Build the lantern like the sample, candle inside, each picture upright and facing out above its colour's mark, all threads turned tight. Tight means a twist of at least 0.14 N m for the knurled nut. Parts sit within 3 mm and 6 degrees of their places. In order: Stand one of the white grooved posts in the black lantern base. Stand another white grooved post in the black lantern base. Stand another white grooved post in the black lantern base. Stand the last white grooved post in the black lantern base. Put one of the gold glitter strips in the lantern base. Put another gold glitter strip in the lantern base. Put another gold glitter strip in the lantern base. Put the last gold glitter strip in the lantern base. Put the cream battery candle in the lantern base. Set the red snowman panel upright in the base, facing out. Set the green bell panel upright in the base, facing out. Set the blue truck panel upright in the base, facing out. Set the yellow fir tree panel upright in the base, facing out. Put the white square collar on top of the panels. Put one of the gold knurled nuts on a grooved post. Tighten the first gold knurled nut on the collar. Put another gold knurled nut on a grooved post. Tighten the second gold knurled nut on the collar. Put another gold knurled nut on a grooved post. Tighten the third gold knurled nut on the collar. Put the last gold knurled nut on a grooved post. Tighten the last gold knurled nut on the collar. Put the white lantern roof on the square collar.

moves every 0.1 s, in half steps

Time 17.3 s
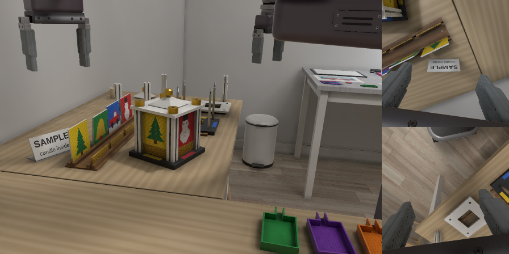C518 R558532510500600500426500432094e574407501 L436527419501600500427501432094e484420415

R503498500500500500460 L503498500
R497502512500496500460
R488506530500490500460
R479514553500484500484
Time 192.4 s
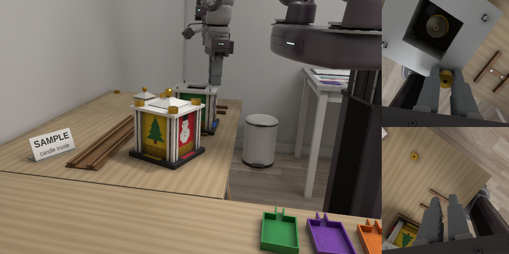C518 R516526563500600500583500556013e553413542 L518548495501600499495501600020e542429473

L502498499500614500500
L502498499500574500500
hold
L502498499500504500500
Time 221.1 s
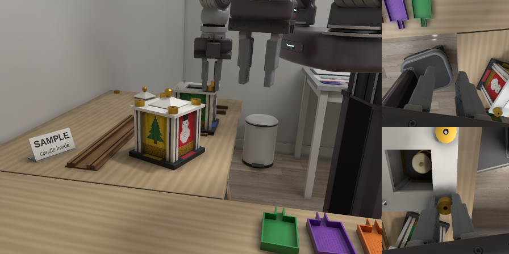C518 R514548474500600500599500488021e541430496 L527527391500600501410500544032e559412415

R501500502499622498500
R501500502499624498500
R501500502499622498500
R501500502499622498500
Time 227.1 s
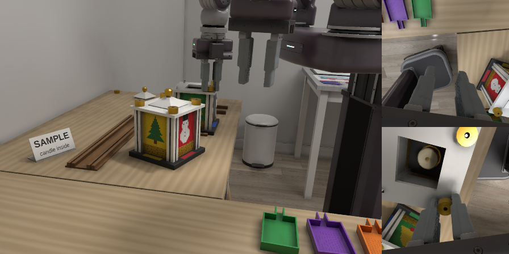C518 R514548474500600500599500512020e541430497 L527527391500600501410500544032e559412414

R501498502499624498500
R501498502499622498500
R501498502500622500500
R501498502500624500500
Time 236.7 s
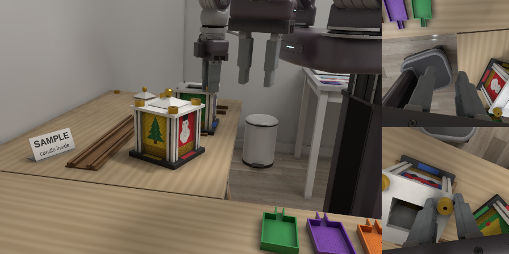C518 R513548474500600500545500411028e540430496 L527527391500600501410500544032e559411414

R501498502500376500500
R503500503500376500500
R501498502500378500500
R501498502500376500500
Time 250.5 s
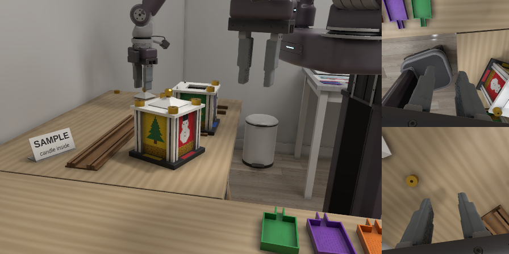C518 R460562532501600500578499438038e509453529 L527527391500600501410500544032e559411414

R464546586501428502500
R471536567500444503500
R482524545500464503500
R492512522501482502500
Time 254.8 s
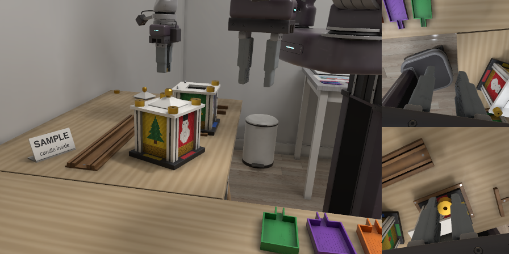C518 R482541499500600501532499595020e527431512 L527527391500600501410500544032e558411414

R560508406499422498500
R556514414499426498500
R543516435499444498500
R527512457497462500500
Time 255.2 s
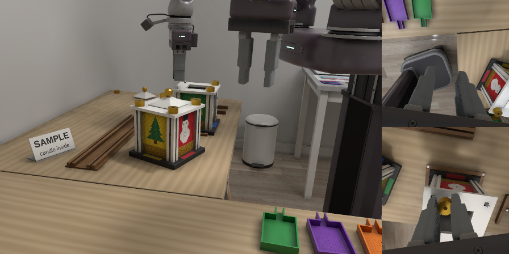C518 R493544482500600501483499598020e531432502 L527527391500600501410500544032e558411414

R515508480497480500500
hold
hold
hold
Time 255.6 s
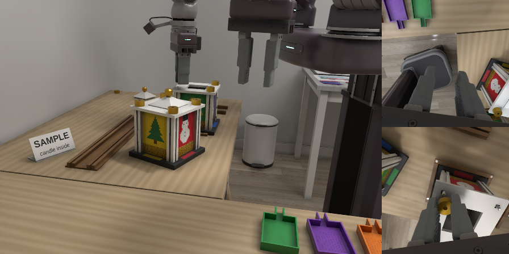C518 R495545479500600500474500597020e532432501 L527527391500600501410500544032e558411414

hold
R493502498500502500500
R483506495
R486508496500502500500
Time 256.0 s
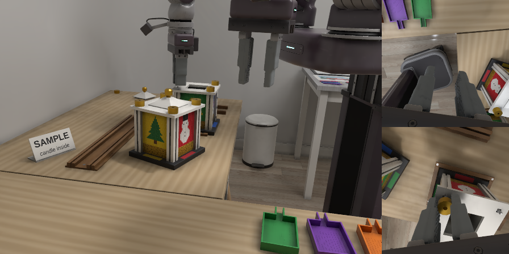C518 R492546478501600500475500597020e530434500 L527527391500600501410500544032e558411414

R494510499
R500510503
R503508503
hold
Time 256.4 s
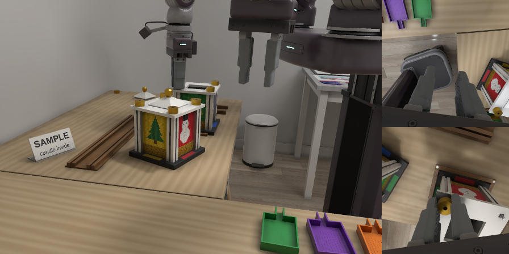C518 R492548478500600500475500597020e529435500 L527527391500600501410500544032e558411414

hold
R501500502500550500500
R501500502500598500500
R501500502500622500500
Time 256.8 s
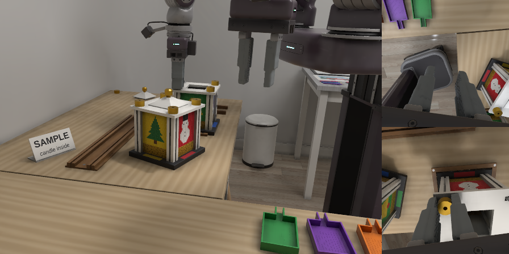C518 R492548478500600500519500598020e529435500 L527527391500600501410500544032e558411414

R501500502500622500500
R501500502500624500500
R501500502500624500500
R501500502500624500500
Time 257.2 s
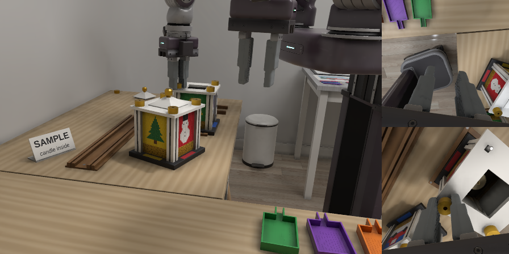C518 R492548478500600500589500546020e529435500 L527527391500600501410500544032e558411414

R501500502500622500500
R501500502500624500500
R501500502500624500500
R501500502500624500500
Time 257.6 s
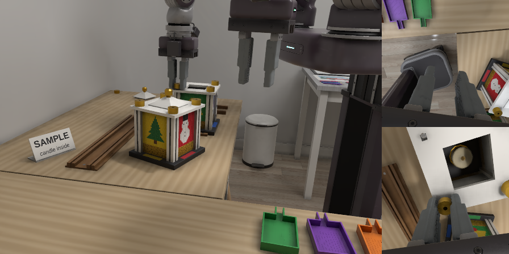C518 R492548478500600500592500460020e529435499 L527527391500600501410500544032e558411414

R501500502500624500500
R501500502500622500500
R501500502500622500500
R501500502500622500500
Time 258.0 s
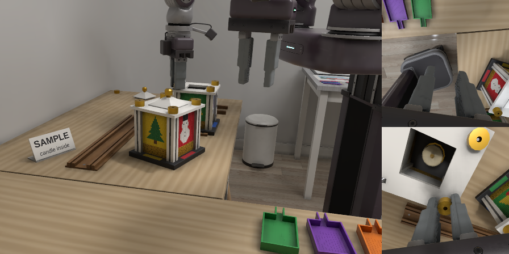C518 R492548478500600500527500404020e529435499 L527527391500600501410500544032e558411414

R501500502500622500500
R501500502500622500500
R501500502500622500500
R501500502500622500500
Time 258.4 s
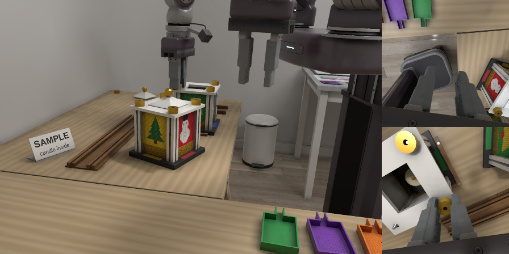C518 R492548478500600500443500418020e529435500 L527527391500600501410500544032e558411414

R501500502500622500500
R501500502500624500500
R501500502500624500500
R501500502500622500500
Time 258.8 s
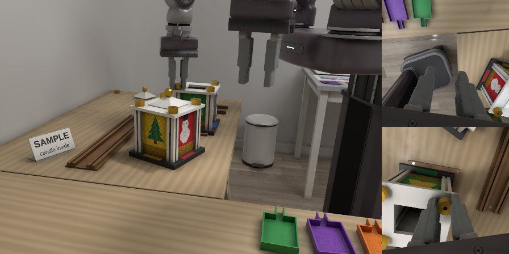C518 R492548478500600500400500494020e529435499 L527527391500600501410500544032e558411414

R501500502500622500500
R501500502500622500500
R501498502500614500500
R501498502500574500500
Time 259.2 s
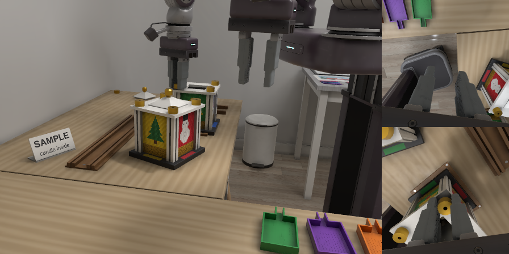C518 R492548478500600500427500569020e529435499 L527527391500600501410500544032e558411414

hold
hold
R501498502500500500500
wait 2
R501500502500450500510
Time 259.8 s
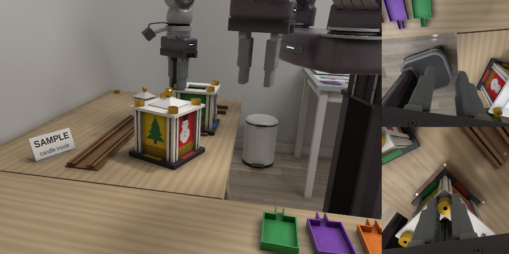C518 R492548478500600500429500571022e529435499 L527527391500600501410500544032e558411414

R501500502500402500508
R503498500500378500500
R504498502500378500500
R503498503500376500500
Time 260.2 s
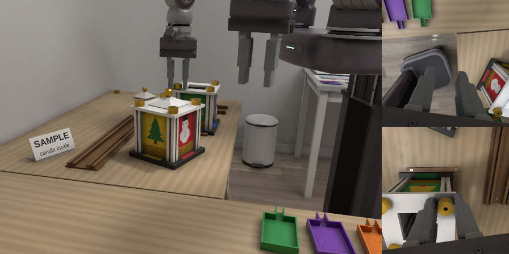C518 R492548478500600501400500491028e529435499 L527527391500600501410500544032e558411414

R501498502499378498500
R501498502499378498500
R501500502500378500500
R503500503500376500500
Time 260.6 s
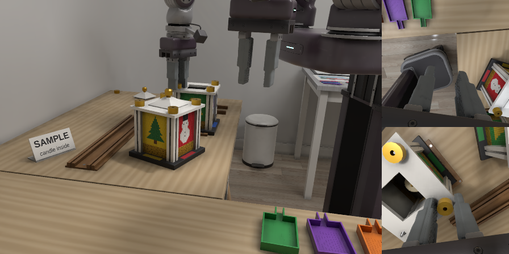C518 R492548478500600500444501417028e529435499 L527527391500600501410500544032e558411414

R503498503500376500500
R501498502500378500500
R501498502500378500500
R501498502500376500500
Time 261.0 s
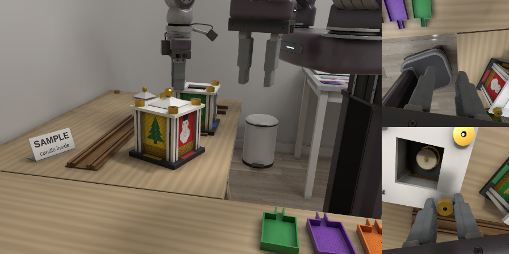C518 R492548478500600500530500405028e529435499 L527527391500600501410500544032e558411414

R501498502500378500500
R501498502500376500500
R501498502500376500500
R503498503500378500500
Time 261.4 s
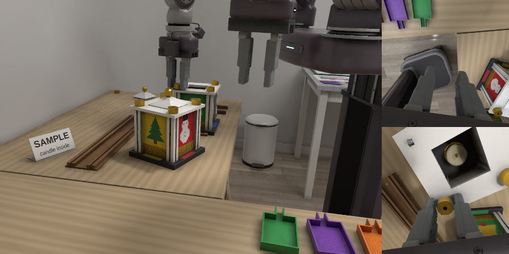C518 R492548478500600500593500464028e529435499 L527527391500600501410500544032e558411414

R503498503500378500500
R501498502500378500500
R501500502500376500500
R501500502500376500500
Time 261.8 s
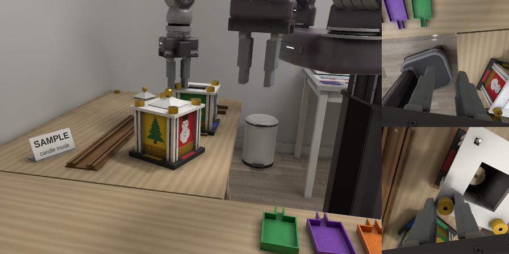C518 R492548478500600500587500550028e529435499 L527527391500600501410500544032e558411414

R501498502500378500500
R501498502500378500500
R503498503500378500500
R503498503500376500500
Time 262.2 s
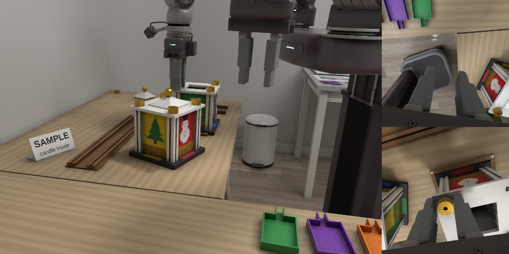C518 R492548478500600501516499599028e529435499 L527527391500600501410500544032e558411414

R501498502500384500500
R501498502500426500500
R501500502500472500500
hold
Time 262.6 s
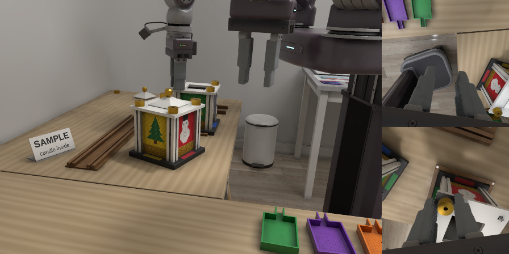C518 R492548478500600501472499596028e529435499 L527527391500600501410500544032e558411414

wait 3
R503498503
hold
R503498503
hold
hold
R501498502500548500488
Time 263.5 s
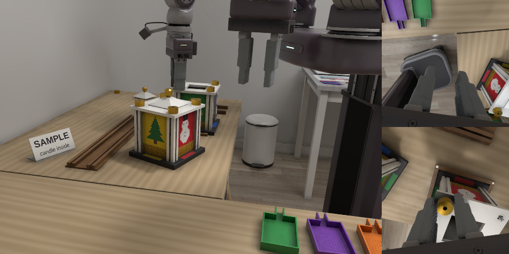C518 R492548478500600501472499596028e529435499 L527527391500600501410500544032e558411414

R501498502500598500500
R503498503498620501500
R503498503498622501500
R503498503500624500493
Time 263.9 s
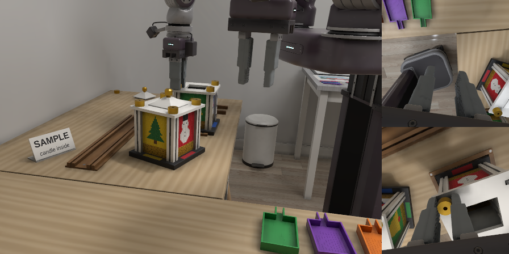C518 R492548478500600500548500588020e529435499 L527527391500600501410500544032e558411414

R503498503500624500504
R501498502500622500500
R501498502500622500500
R501498502500624500500
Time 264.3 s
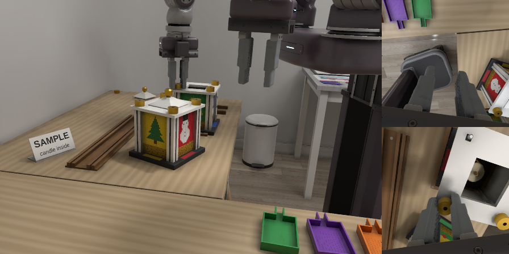C518 R492548478500600500599500517020e528435499 L527527391500600501410500544032e558411414

R503498503500624500500e504506502 Le499500498
R503498503500624500500
R503498503500622500500
R501498502500624500500
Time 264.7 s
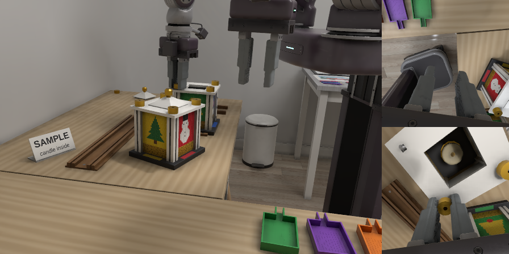C518 R492548478500600500575500434020e529436500 L527527391500600501410500544032e558411414

R501498502500622500500
R501498502500622500500
R503498500500624500500
R503498500501624502500
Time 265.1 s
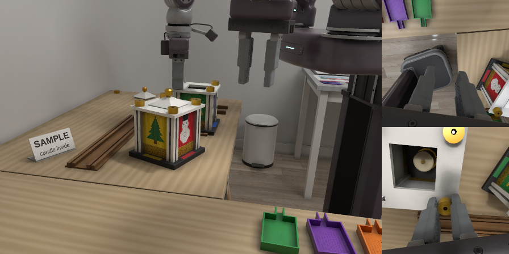C518 R492548478500600500495500400020e529436500 L527527391500600501410500544032e558411414

R501498502501624502500
R503498503500624500500
R501498502500622500500
R501498502500622500500
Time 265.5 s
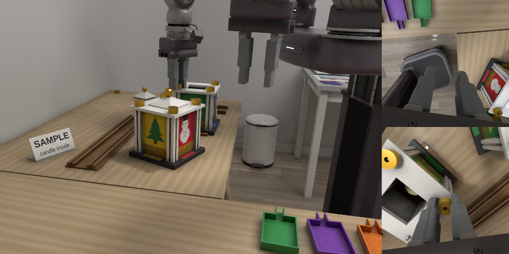C518 R492548478500600501419501441020e529436500 L527527391500600501410500544032e558411414

R501498502500622500500
R501498502500622500500
R501498502501622502500
R501498502501624502500
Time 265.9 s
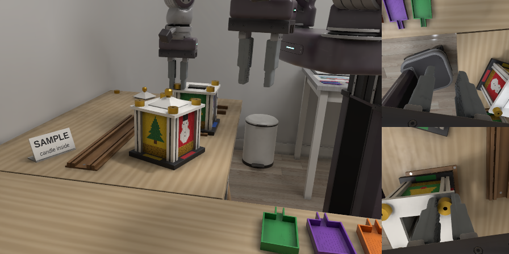C518 R492548478501600500403500526020e529436500 L527527391500600501410500544032e558411414

R501498502500616500500
R501498502500574500500
hold
hold
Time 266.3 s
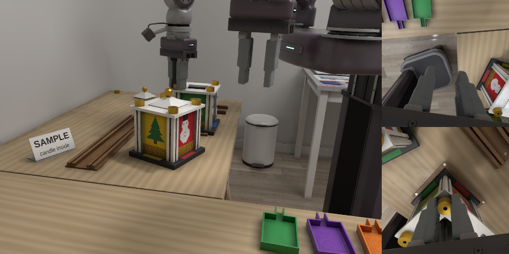C518 R492548478501600500431500573020e529436500 L527527391500600501410500544032e558411414

hold
R501498502500450500510
R501498502500402500508
R504498502500378500500
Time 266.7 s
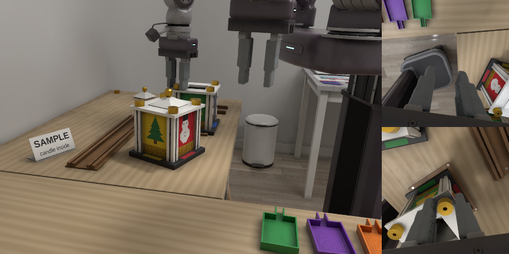C518 R492548478501600501411500546030e529436499 L527527391500600501410500544032e558411414

R504498502500378500500
R503498503499376498500
R501498502499376498500
R501500502500378500500
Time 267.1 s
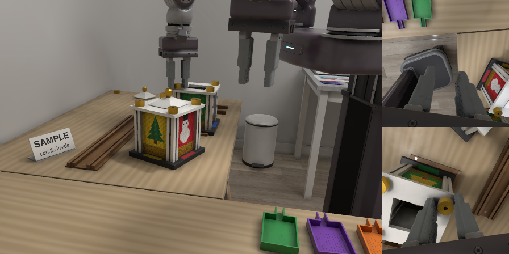C518 R492548478501600501409501459028e529436499 L527527391500600501410500544032e558411414

R503500503500378500500
R503498503499376498500
R501498502499376498500
R501498502500376500500
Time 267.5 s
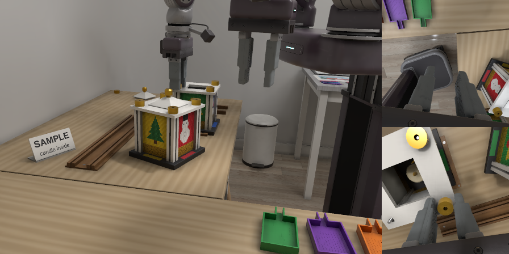C518 R492548478501600500475501403028e529436500 L527527391500600501410500544032e558411414

R501498502500378500500
R503498503500378500500
R503500503500378500500
R501500502500378500500
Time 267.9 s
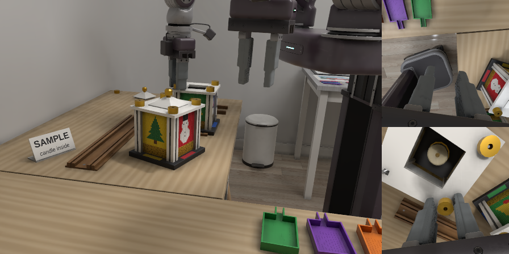C518 R492548478500600501560500420028e529435499 L527527391500600501410500544032e558411414

R501498502500376500500
R501498502500376500500
R501498502500376500500
R501498502500378500500
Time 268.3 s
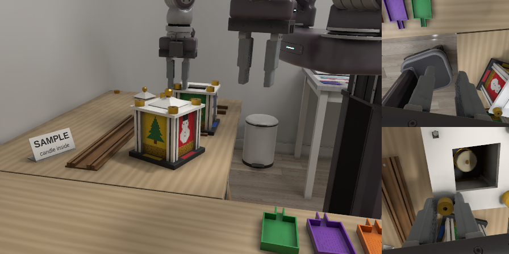C518 R492548478500600501600500497028e529435499 L527527391500600501410500544032e558411414

R503498503500378500500
R503498503500378500500
R501498502500376500500
R501498502500376500500
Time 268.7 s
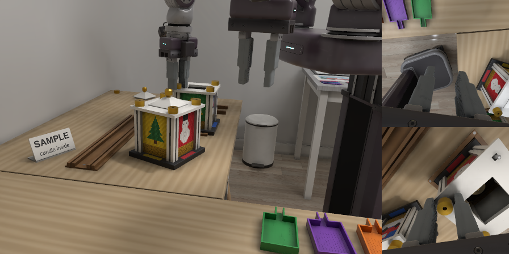C518 R492548478500600501566499576028e529435499 L527527391500600501410500544032e558411414

R501498502500376500500
R501498502500378500500
R501498502500386500500
R501500502500426500500
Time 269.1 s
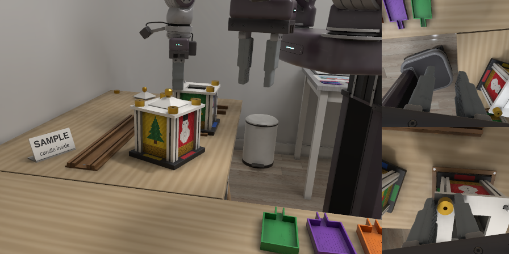C518 R492548478500600501484499599028e529435499 L527527391500600501410500544032e558411414

hold
R501498502
hold
R503498503500508500487
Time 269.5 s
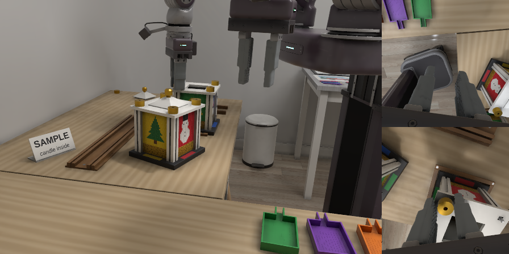C518 R492548478500600501472499596028e529435499 L527527391500600501410500544032e558411414

R503498503500550500500
R501498502500594500500
R501498502500618500500
R501498502498624501500
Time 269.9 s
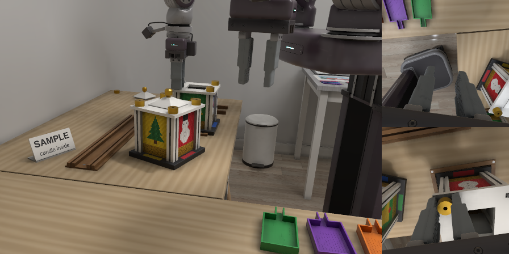C518 R492548478501600501527499596021e529435499 L527527391500600501410500544032e558411414

R501498502498624501492
R501498502500622500500
R503498503500624500500
R503498503500624500500
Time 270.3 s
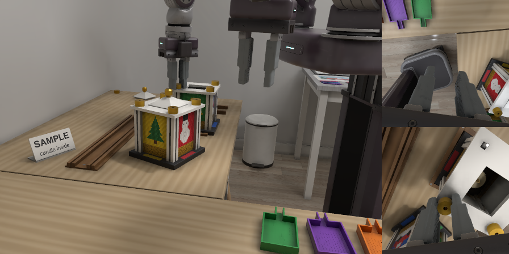C518 R492548478500600500587500549021e529435499 L527527391500600501410500544032e558411414

R503498503500622500500
R501498502501622502500
R501498502501624502500
R503498500500622500500
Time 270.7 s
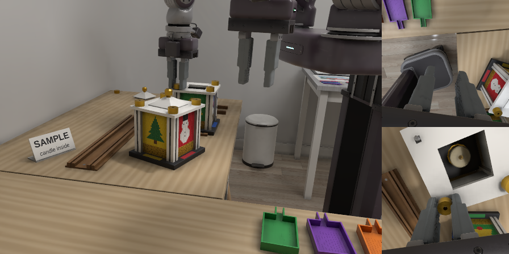C518 R492548478500600501588500452021e529435499 L527527391500600501410500544032e558411414

R503498500500622500500
R503498500500624500500
R503498503498624501500
R503498503500624503500
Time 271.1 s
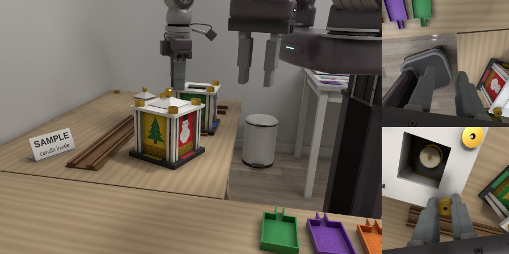C518 R492548478501600500518500402021e528435499 L527527391500600501410500544032e558411414

R503498503501624502500
R503498500500622500500
R501498502500622500500
R501498502500622500500
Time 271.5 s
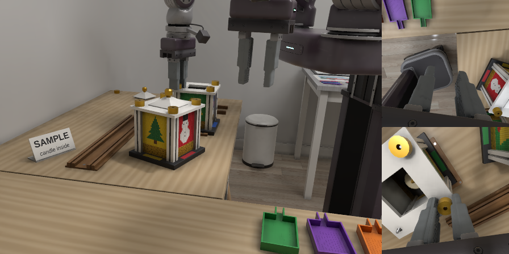C518 R492548478501600501434501425021e529435499 L527527391500600501410500544032e558411414

R501498502500624500500
R501498502500624500500
R501498502501622502500
R501498502501622502500
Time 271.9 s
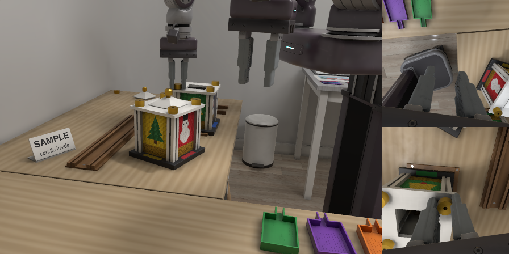C518 R492548478501600501400501504021e528435499 L527527391500600501410500544032e558411414

R501498502500624500500
R501498502498614501500
R501498502500574503500
hold
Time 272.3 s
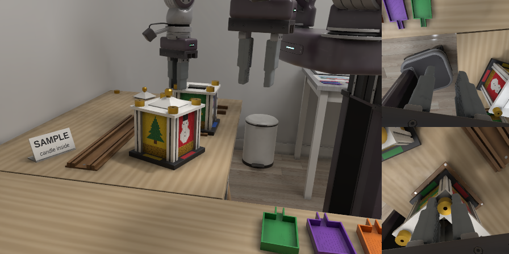C518 R492548478500600500430500571021e528435499 L527527391500600501410500544032e558411414

R501498502500504500500
hold
R501498502500500500500
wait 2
R501498502500450500510
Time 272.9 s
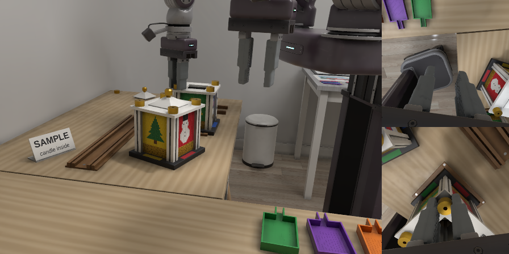C518 R492548478500600501429500570021e528435499 L527527391500600501410500544032e558411414

R501498502500400500507
R501498502500378500500
R504500502500378500500
R504498502499376498500
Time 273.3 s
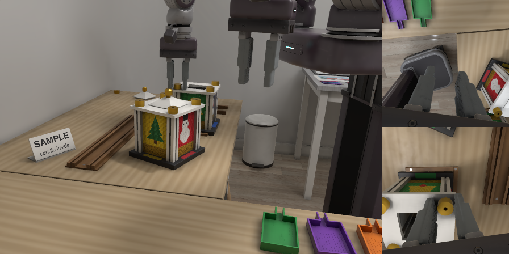C518 R492548478500600501400500491028e529435499 L527527391500600501410500544032e558411414

R503498503499378498500
R500498503500378500500
R501500502500378500500
R501498502500378500500
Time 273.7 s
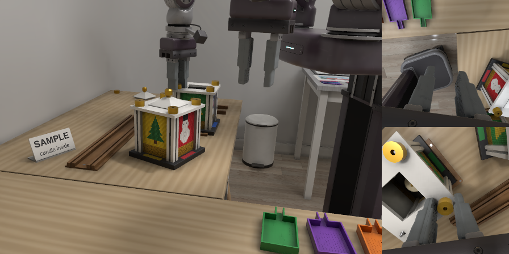C518 R492548478500600500445501417028e528435499 L527527391500600501410500544032e558411414

R503498503500376500500
R503498503500378500500
R503500503502376499500
R501498502502378499500
